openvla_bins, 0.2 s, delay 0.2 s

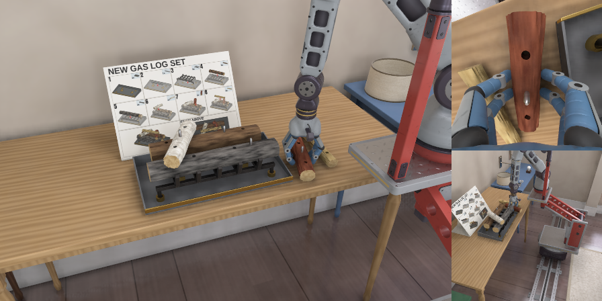R 239 20 1269, 2 83 56, -100 4 -3, 45, tips 19 -30 147, 18 31 147, -18 30 147, -18 -31 147. Base. Camera 750, -2 -83 -56

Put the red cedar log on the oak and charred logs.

128 125 126 128 128 128 50 128 132 125 128 124 124 128 123 124 128 133 124 128 128 128
